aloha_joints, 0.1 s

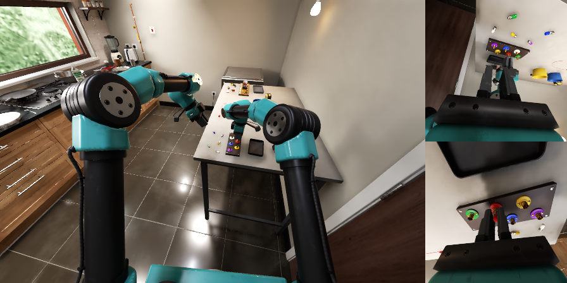R joints -17 55 70 -22 63 -49, 754 -92 51, 0 -1 -100, -97 22 0, 9. L joints -13 37 77 14 64 -82, 681 100 194, 0 -55 -84, 100 0 -1, 17. Camera 54 7 615, 75 6 -66, 8 -100 0
[-0.234, 0.648, 1.336, 0.250, 1.120, -1.440, 0.19, -0.294, 0.959, 1.226, -0.383, 1.097, -0.851, 0.10]

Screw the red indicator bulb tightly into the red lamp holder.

[-0.234, 0.648, 1.336, 0.250, 1.120, -1.440, 0.19, -0.294, 0.960, 1.223, -0.381, 1.100, -0.399, 0.09]
